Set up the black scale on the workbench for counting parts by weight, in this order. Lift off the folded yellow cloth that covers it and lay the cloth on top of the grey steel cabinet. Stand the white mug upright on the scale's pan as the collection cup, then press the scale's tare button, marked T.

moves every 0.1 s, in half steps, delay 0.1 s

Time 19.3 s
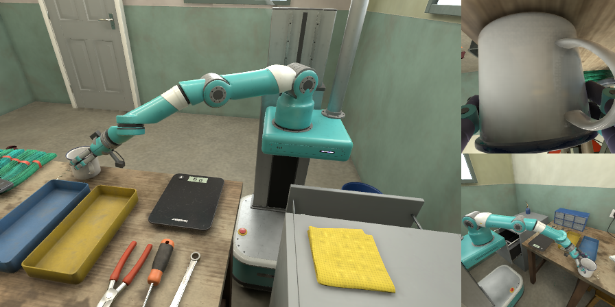C531 R384618427420559511482493402074t500452623i510540623m490542623e488565442

Rt500532496i500477497m500476497
R499500503t500529496
R498500501t500528497i500478497m500477497
Rt500526498i500480498m500479498
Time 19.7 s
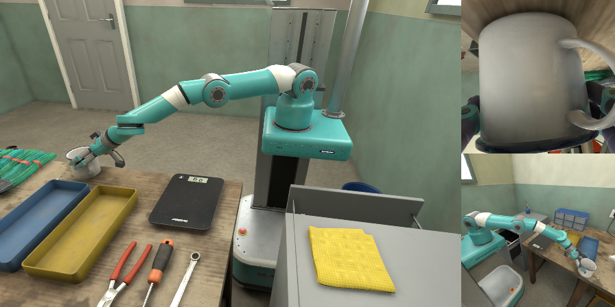C531 R384618427420559511482493402074t500453622i510540623m490542623e488565442

R498498501t500524499i500482498m500481498
Rt500522500i500483499m500483499
R500492500t500521500i500484499
R503480498t500520500i500485499m500484499
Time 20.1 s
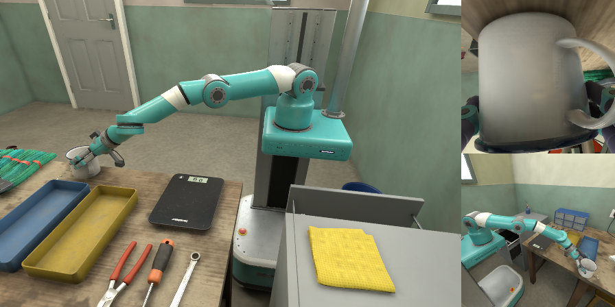C531 R383618428420559511482493402074t500452622i510540623m490541623e488566443

R509458496t500520500i500486499m500485499
R517434496t500519500
R536428489
R566440476
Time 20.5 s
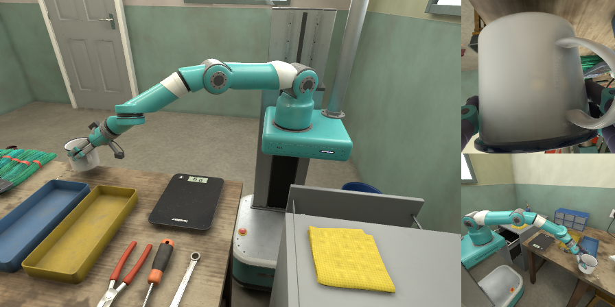C531 R387606426420559510482493402074t500452622i510540623m490541623e490548442

R589464465
R602486459
R606498457
R607502456
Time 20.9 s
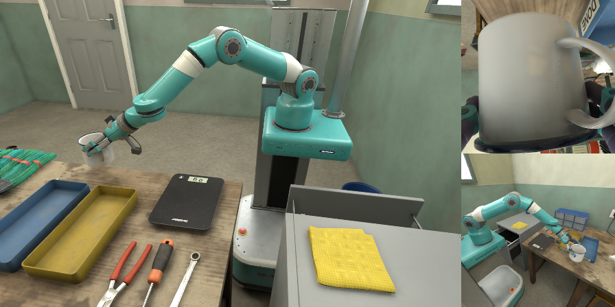C531 R405601419420558510482493402074t500452622i510540623m490541623e497532438

R606504457
R606504457
R606504457502500499500
R606502457
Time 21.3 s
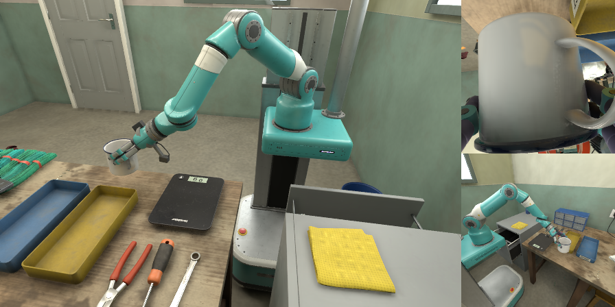C531 R427601409419558510482493402074t500452622i510540623m490541623e508522432

R604502455
R604504455
R604504455
R606504457
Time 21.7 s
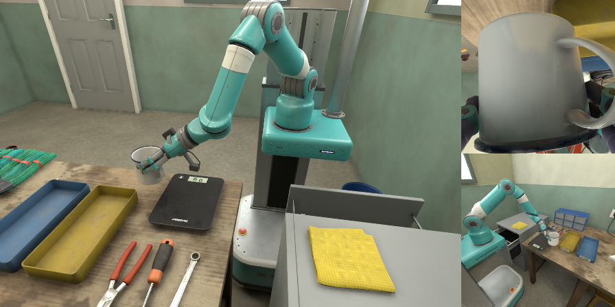C531 R449602399420558510483493402074t500452622i510540623m490541623e519517425

R603508456
R599514458
R576530467
R541550482
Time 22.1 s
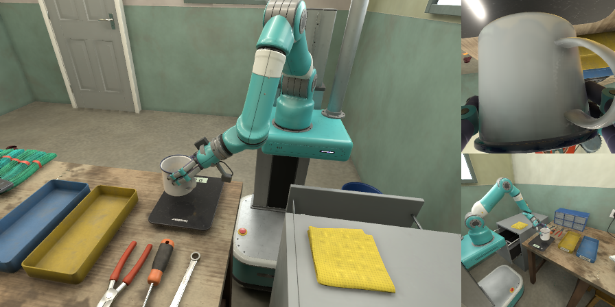C531 R470604390419558510483493402074t500452622i510540623m490541623e531515418

R513554494
R502538499
R500520500
hold
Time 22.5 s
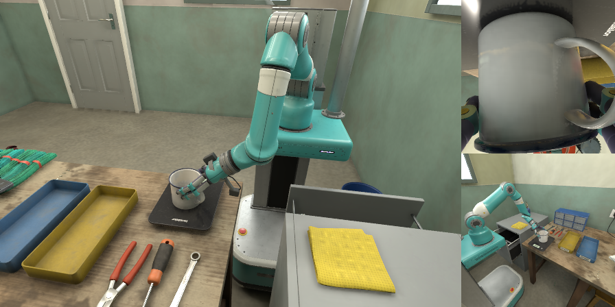C531 R473613388420559511482493402074t500452622i510540623m490541623e532522412

hold
Rt500515501i500490500m500489500
Rt500505500i500496500m500496500
R503502501t500499500i500501500m500501500
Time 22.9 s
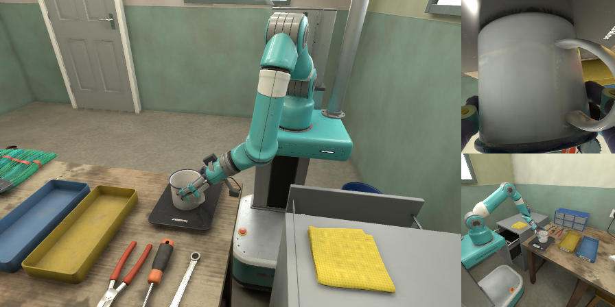C531 R473613388420559511482493402075t500451622i510540623m490542623e532522411

Rt500498500i500502500m500502500
Rt500497500i500503500m500503500
R503498498t500496500i500504500m500504500
R508490497501500497500t500491500i500513500m500511500
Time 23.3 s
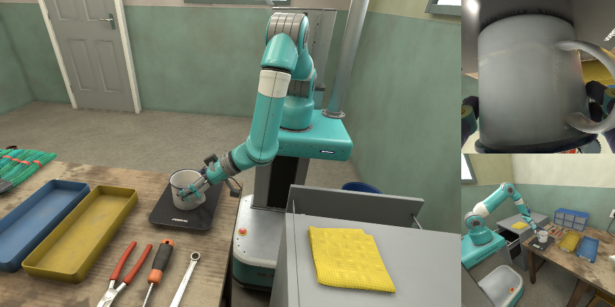C531 R474614388420559511482493402080t500448622i510543623m490544623e532523411

R513478498501500494500t500487500i500517501m500515501
R522458497502502489500t500490500
R531442499503502483500i500510499m500509499
R523438521506502477500t500499500i500504499m500504499
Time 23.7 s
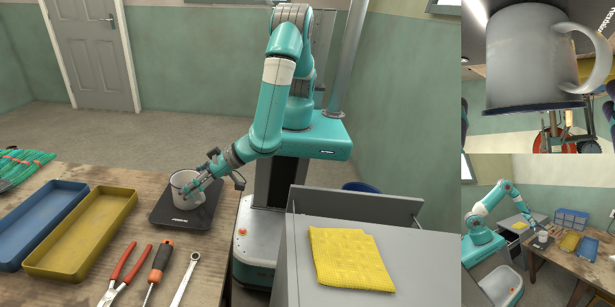C531 R478607388424563512481495402106t500436622i510560624m490560624e535518414

R506446549507504471500t500501500
R482468574507506471500
R465490588507506474500
R457500595505504475500
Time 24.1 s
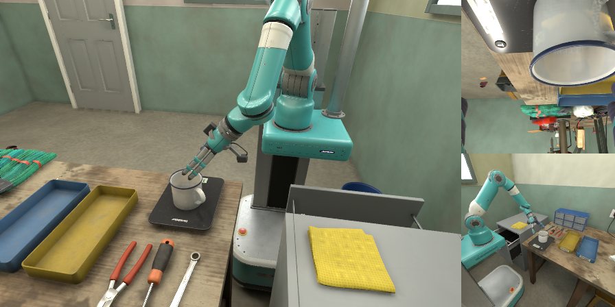C531 R478598400438576516479504402106t500436622i510562623m490562623e536506426

R457502598505504475500
R457502598507504474500
R459506594507504474500
R463530582506504480500
